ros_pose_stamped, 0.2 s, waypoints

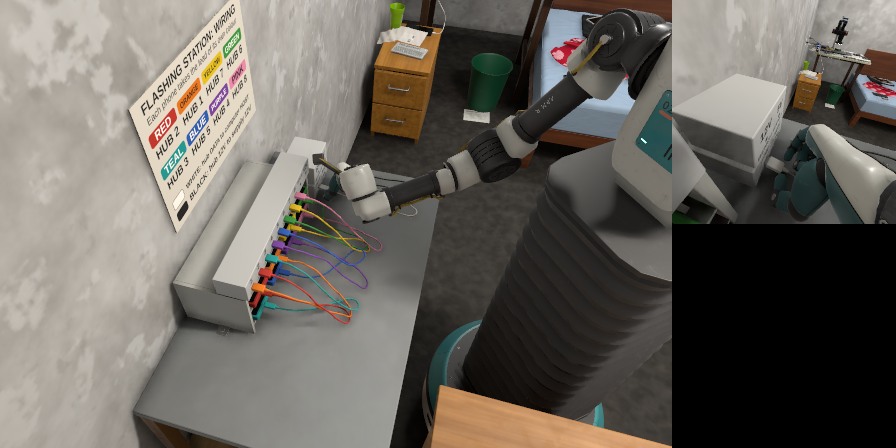R 433 -525 814, 36 -30 -88, -64 -77 0, 11, tips 18 28 107, 18 65 108, 7 44 74, -10 41 65, -22 40 58. Base. Camera 779 344 1768, -25 -60 -76, -92 39 0
pose: {position: {x: 0.4334, y: -0.5250, z: 0.8139}, orientation: {x: 0.913, y: -0.329, z: 0.228, w: 0.083}}
gripper: {position: 0.0110}
thumb: {thumb_x: 0.0180, thumb_y: 0.0284, thumb_z: 0.1067}
index: {index_x: 0.0175, index_y: 0.0649, index_z: 0.1083}
middle: {middle_x: 0.0066, middle_y: 0.0439, middle_z: 0.0736}
ring: {ring_x: -0.0098, ring_y: 0.0409, ring_z: 0.0647}
little: {little_x: -0.0217, little_y: 0.0396, little_z: 0.0585}
base: {forward: 0.0000, left: 0.0000, turn_left: 0.000}

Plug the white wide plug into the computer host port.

pose: {position: {x: 0.4294, y: -0.5205, z: 0.8129}, orientation: {x: 0.916, y: -0.326, z: 0.220, w: 0.077}}
gripper: {position: 0.0105}
thumb: {thumb_x: 0.0179, thumb_y: 0.0286, thumb_z: 0.1067}
index: {index_x: 0.0175, index_y: 0.0649, index_z: 0.1082}
middle: {middle_x: 0.0066, middle_y: 0.0438, middle_z: 0.0734}
ring: {ring_x: -0.0098, ring_y: 0.0399, ring_z: 0.0657}
little: {little_x: -0.0215, little_y: 0.0399, little_z: 0.0589}
base: {forward: 0.0000, left: 0.0001, turn_left: 0.000}
